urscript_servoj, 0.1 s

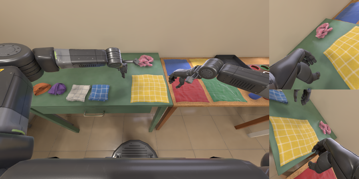R joints 87 67 -97 110 77 -44 12, 469 -259 952, 0 0 -100, 82 57 0, 33, tips 15 23 124, 21 71 126, 4 72 125, -13 72 122, -28 74 109. L joints 96 28 -105 98 56 -64 76, 543 67 972, 0 0 -100, -100 10 0, 33, tips 15 -23 124, 21 -71 125, 4 -72 125, -13 -72 122, -28 -74 109. Torso joints 333. Base. Head 0 52. Camera 76 -3 1417, 60 0 -80, 0 -100 0
servoj([1.5156, 1.1760, -1.6954, 1.9189, 1.3494, -0.7657, 0.2097]) # right
rq_move(166) # right
set_thumb([0.015, 0.023, 0.124]) # right
set_index([0.021, 0.071, 0.126]) # right
set_middle([0.004, 0.072, 0.125]) # right
set_ring([-0.013, 0.072, 0.122]) # right
set_little([-0.028, 0.074, 0.109]) # right
servoj([1.6720, 0.4926, -1.8265, 1.7017, 0.9768, -1.1087, 1.3183]) # left
rq_move(166) # left
set_thumb([0.015, -0.023, 0.124]) # left
set_index([0.021, -0.071, 0.125]) # left
set_middle([0.004, -0.072, 0.125]) # left
set_ring([-0.013, -0.072, 0.122]) # left
set_little([-0.028, -0.074, 0.109]) # left
set_torso([0.333])
set_base([0.000, 0.000, 0.0000])
set_head([-0.0009, 0.9065])

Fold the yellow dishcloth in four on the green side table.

servoj([1.5166, 1.1717, -1.6953, 1.9190, 1.3458, -0.7685, 0.2155]) # right
rq_move(165) # right
set_index([0.021, 0.071, 0.125]) # right
servoj([1.6713, 0.4967, -1.8267, 1.7016, 0.9773, -1.1051, 1.3157]) # left
rq_move(165) # left
set_ring([-0.013, -0.072, 0.121]) # left
set_little([-0.027, -0.074, 0.109]) # left
set_base([0.001, -0.044, 0.0011])
